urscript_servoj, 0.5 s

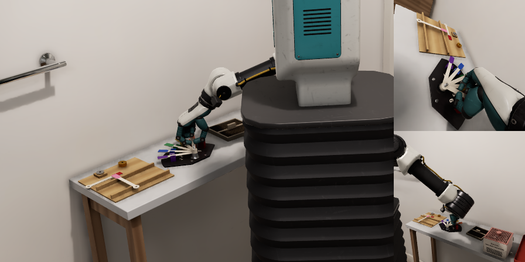R joints -25 47 98 42 -33 3, 331 -457 25, 0 0 -100, 100 8 0, 0, tips 18 37 105, 19 55 107, 6 44 68, -10 41 61, -21 40 55. Torso joints 445. Base. Camera 81 1389 840, 12 -92 -38, -99 -9 -9
servoj([-0.4381, 0.8233, 1.7101, 0.7402, -0.5834, 0.0546])
rq_move(255)
set_thumb([0.018, 0.037, 0.105])
set_index([0.019, 0.055, 0.107])
set_middle([0.006, 0.044, 0.068])
set_ring([-0.010, 0.041, 0.061])
set_little([-0.021, 0.040, 0.055])
set_torso([0.445])
set_base([0.000, 0.000, 0.0000])

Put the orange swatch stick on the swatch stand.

servoj([-0.4381, 0.8223, 1.7092, 0.7403, -0.5826, 0.0534])
rq_move(242)
set_thumb([0.017, 0.032, 0.106])
set_index([0.018, 0.062, 0.107])
set_middle([0.006, 0.042, 0.074])
set_ring([-0.010, 0.040, 0.066])
set_little([-0.022, 0.040, 0.058])
set_base([0.000, 0.000, 0.0001])
